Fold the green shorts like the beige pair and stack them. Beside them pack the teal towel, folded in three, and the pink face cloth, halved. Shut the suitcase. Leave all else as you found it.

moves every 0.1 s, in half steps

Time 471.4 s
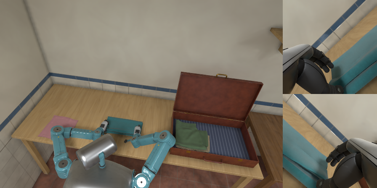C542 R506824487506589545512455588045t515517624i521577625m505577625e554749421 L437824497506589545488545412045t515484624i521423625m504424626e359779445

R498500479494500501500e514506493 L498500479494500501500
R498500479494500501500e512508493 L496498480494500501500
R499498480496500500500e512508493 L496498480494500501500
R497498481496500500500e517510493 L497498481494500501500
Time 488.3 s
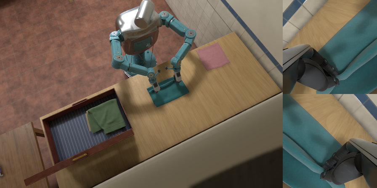C571 R523895394494599511544512411000t515535625i521550625m503549626e446821425 L569895417495599510456489589000t514465625i522450626m504452626e597841498

hold
hold
R500502500502500500500 L500502500502500502500
R500504498504500500500 L500504500504500502500
R502506498506500503500 L500506498506500503500
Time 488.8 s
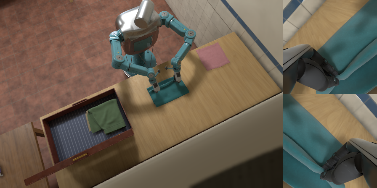C571 R523895394494599512544513411000t515535625i521550625m503549626e446822425 L569895417494599511456487589000t514465625i522450625m504452626e596842498

R502508498508500505500 L500508498508500505500
R500510500508500505500 L500510500510500505500
R500510498508500503500 L502510500508500503500
R500506498506500503500 L500506498506500503500
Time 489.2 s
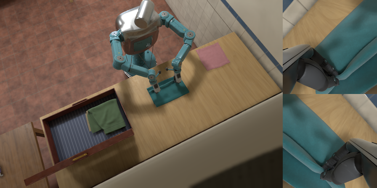C571 R523897394492598518543520412000t515535625i521550625m503549626e448824425 L569897417491598518456480588000t514465625i521450625m504452626e595843497

R500504500504500502500 L500504498504500502500
R500504500
hold
hold
